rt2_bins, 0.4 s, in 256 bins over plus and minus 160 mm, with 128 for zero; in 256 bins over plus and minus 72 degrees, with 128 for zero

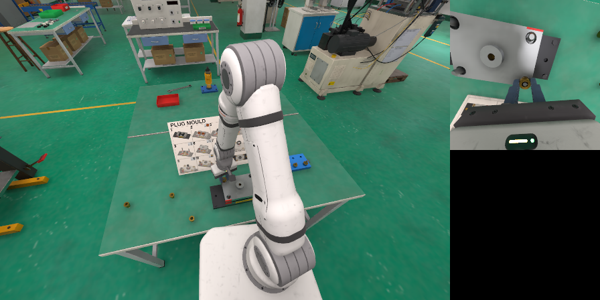R 413 114 894, 1 1 -100, -38 92 0, 24. Base. Camera 1 144 1601, 64 -5 -76, -8 -100 0

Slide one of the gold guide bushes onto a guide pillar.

0 128 128 123 128 128 128 254 128 128 128
